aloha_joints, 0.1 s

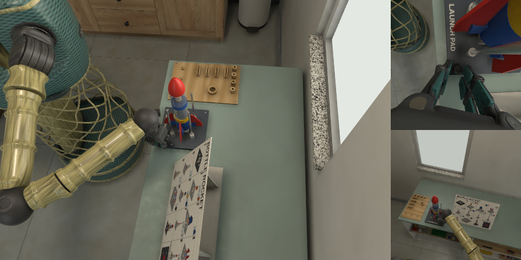R joints 128 103 48 131 -95 -83 -25, 464 -487 42, 9 13 -99, 83 -56 0, 28. Torso joints 595. Base. Camera 576 -1101 1236, 2 47 -88, 99 -16 -6
[2.230, 1.795, 0.845, 2.291, -1.657, -1.457, -0.435, 0.25, 0.595, 0.000, 0.000, 0.000]

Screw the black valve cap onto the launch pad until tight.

[2.218, 1.751, 0.844, 2.246, -1.588, -1.465, -0.873, 0.25, 0.595, 0.000, 0.000, 0.000]
